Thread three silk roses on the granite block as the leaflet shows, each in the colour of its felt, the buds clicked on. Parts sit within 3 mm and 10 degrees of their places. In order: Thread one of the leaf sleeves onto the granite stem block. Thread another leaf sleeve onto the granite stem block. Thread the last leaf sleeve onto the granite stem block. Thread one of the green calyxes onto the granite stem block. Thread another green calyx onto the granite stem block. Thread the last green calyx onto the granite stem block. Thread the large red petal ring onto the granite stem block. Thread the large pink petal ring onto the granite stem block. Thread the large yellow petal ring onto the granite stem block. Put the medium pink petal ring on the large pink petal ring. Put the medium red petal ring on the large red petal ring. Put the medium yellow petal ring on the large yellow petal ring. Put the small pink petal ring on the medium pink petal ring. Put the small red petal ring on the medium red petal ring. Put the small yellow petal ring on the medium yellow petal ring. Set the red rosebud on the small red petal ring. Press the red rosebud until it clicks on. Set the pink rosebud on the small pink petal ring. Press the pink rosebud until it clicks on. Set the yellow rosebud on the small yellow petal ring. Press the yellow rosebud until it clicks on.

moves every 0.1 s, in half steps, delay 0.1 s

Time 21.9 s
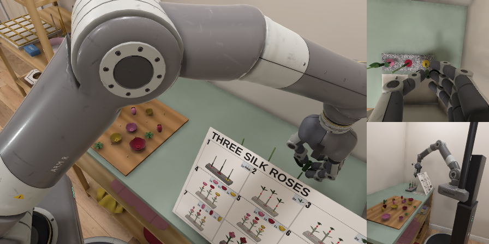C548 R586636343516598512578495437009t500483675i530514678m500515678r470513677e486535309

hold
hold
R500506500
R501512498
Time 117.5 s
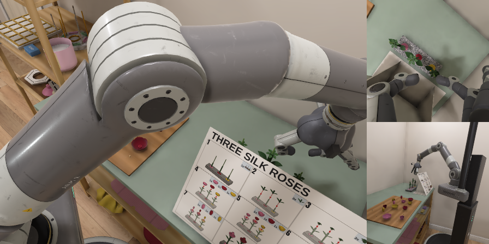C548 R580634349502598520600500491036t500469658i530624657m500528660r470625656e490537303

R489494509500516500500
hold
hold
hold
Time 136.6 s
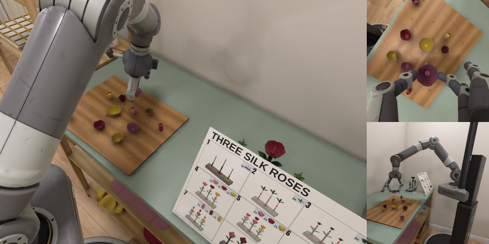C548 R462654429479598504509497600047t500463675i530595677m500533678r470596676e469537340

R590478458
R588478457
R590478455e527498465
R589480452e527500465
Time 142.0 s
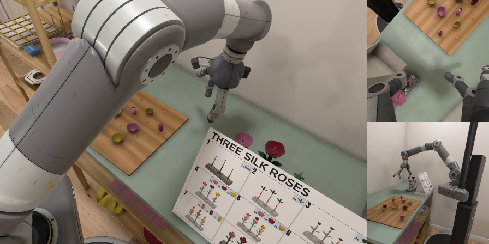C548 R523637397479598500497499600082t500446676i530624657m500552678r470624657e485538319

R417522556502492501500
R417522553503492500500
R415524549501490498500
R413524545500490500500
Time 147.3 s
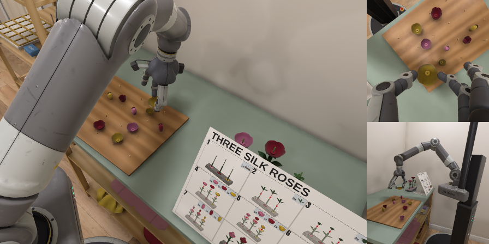C548 R483652415479598498478498598047t500463676i530594676m500534678r470596676e476537333

R586470460498506499500
R583470457500506500500
R584470456500506500500
R585472454498508499500
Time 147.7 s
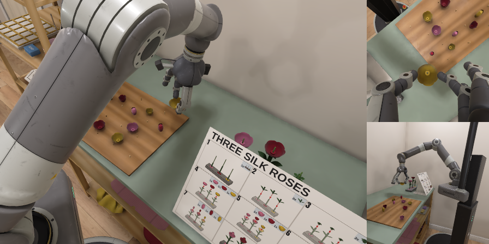C548 R502645406479598499483498599047t500463676i530594676m500534678r470596676e481537325

R583472454498508499500
R581472453500506500500
R581474450500506500500
R582476449500506500500
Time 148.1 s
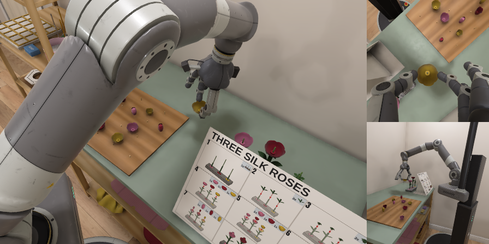C548 R521638396479598500488498599047t500463676i530594676m500534678r470596676e484537319

R582476449498506499500
R580478447498506499500
R579478446500506500500
R580480442500506500500
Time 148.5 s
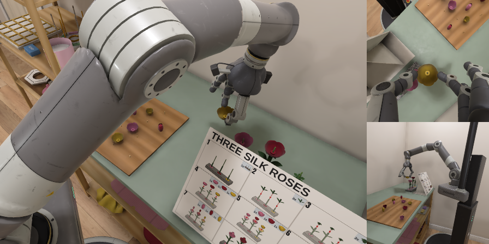C548 R539633384479598501493498600047t500463676i530594676m500534678r470596676e488539314

R578482440500508500500
R577482442498508499500
R577486439498506499500
R575488438500506500500
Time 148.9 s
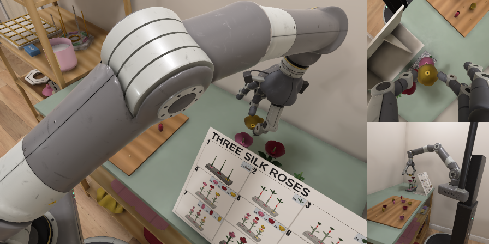C548 R557629371479598502499498600047t500463676i530594676m500534678r470596676e493543311

R575492435500506500500
R575496435500506500500
R572506433498506499500
R568514434498506499500
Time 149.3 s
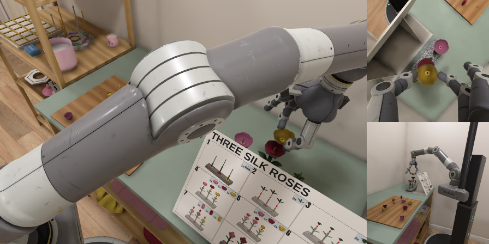C548 R574627357479598503503498600047t500463676i530594676m500534678r470596676e500551308

R560528438500506500500
R549544447500506500500
R531548466498506499500
R514542486498504499500
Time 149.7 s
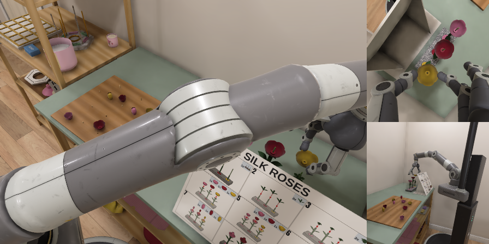C548 R586635344479598504508498600047t500463676i530594676m500534678r470596676e508562306

R503524497
hold
hold
R500498500
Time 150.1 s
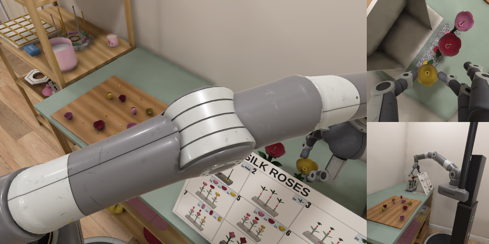C548 R587639343479598504509498600047t500463676i530594676m500534678r470596676e509564305

hold
R500506500
R500512500
R500518500
R500518500
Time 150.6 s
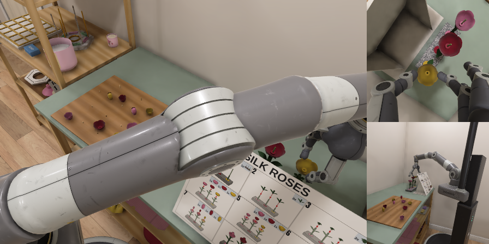C548 R587641343480598503509498600047t500463676i530594676m500534678r470596676e509564305

R500510500
R500502500
hold
hold
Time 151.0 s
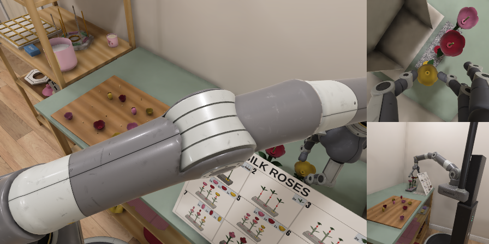C548 R587643343479598503509498600047t500463676i530594676m500534678r470596676e510565305

R500516500e505506491
R500530500
R501528498
R500518500
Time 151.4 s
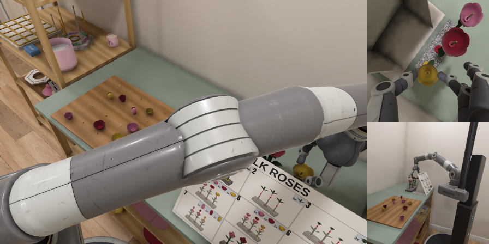C548 R587647343479598503509498600047t500463676i530594676m500534678r470596676e511566304

Rm500487496r500499500
hold
hold
Rt500506499m500490498
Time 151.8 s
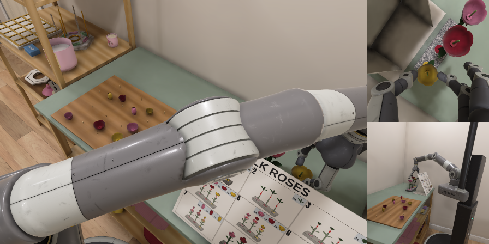C548 R587649343479598504509498600047t500463676i530594676m500533678r470595676e511567304

R500498500t500502500m500497500
R500496500t500499500m500501500
R500494500t500498500m500502500
R500484500t500497500m500503500
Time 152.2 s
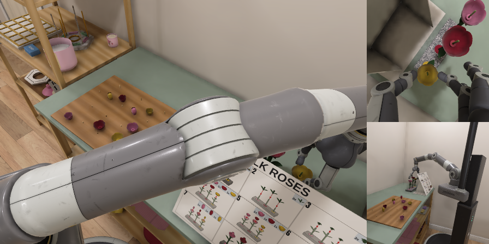C548 R587648343479598504509498600050t500462676i530594676m500535678r470595676e511567304

R500470500t500496500m500504500
R500450500t500491500i500514493m500509500r500514493
R497434503t500493500i500517491r500520489
R490430521i500521488r500523485
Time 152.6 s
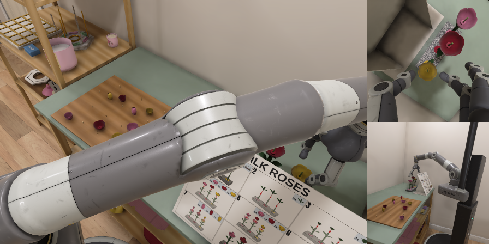C548 R587640343480598504509498600062t500456676i530601673m500541678r470602673e510565304

R481436541500498500500i500518488m500502500
R470454564i500513490r500511491
R457474579499496502500i500508493
R448490584r500504496
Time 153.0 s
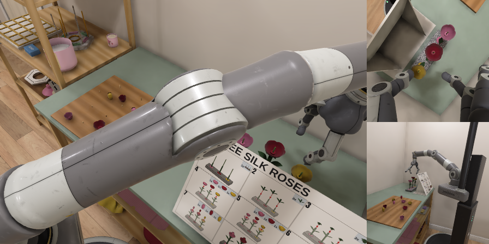C548 R582628354480598503508498600068t500453676i530621660m500545678r470621660e507560309

R446498583500498500500r500502498
R440506578500496500500
R436510577
R434514573502498501500r500501500
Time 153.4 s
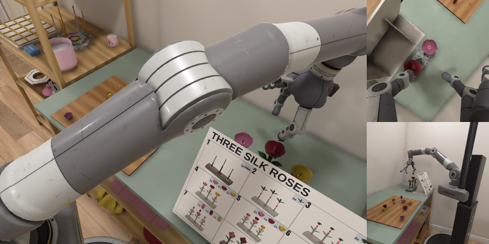C548 R569628372480598502505499600068t500453676i530624657m500545678r470624657e501555316

R431516570502496501500e481480510
R429518566
R426520563501498498500
R423522558501498498500
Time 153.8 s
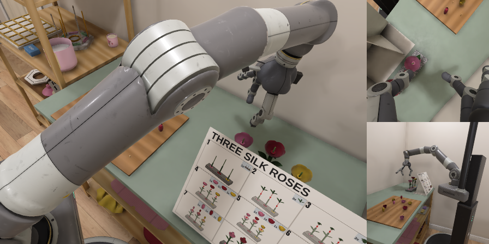C548 R553632387479598502503499600068t500453676i530624657m500545678r470625657e497550319

R421524554502496501500
R421526548
R417526546500498500500
R413526542500496500500
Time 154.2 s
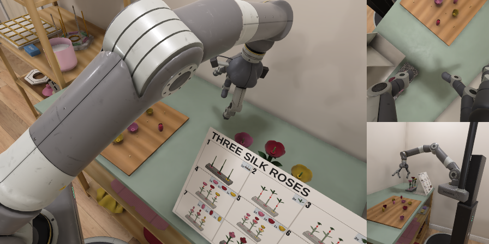C548 R536638399479598502501499600068t500453676i530624657m500545678r470625657e491545322

R414528538
R413530532502496501500
R410530529
R409530525500498500500
